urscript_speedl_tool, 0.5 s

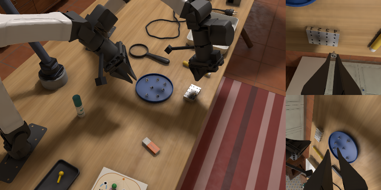R -33 592 558, 66 75 -1, -75 65 -14, 15. L 198 666 637, 27 93 -25, 62 3 78, 11. Camera 732, 0 77 64, 100 0 0

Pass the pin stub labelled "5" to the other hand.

speedl(in_tool([0.016, 0.007, -0.006, -0.04, -0.01, 0.01]), a=5) # right
rq_move(203) # right
speedl(in_tool([0.000, 0.002, 0.021, -0.01, -0.02, 0.00]), a=5) # left
rq_move(231) # left
